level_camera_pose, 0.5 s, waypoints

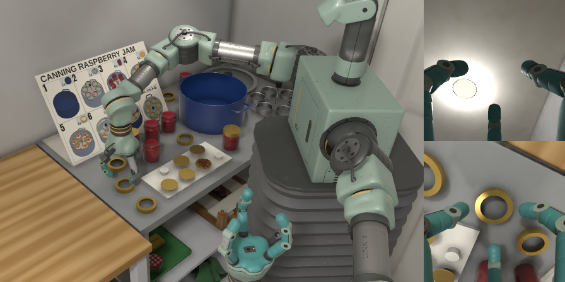R -211 868 1029, 1 100 1, -63 0 78, 67, tips 0 -42 147, 36 21 146, -36 21 147. L 102 533 538, 0 -100 0, -20 0 98, 72, tips 0 44 146, 38 -22 147, -38 -22 147. Base. Camera 926, 3 58 81, 100 -6 0
R447717507501600501437500578067t500500500i500500500m500500500 L526633384500400500480500598072t500500500i500500500m500500500 B500500500

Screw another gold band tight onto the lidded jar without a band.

R447728507500600500431500572068 L526633385501400500480500598072
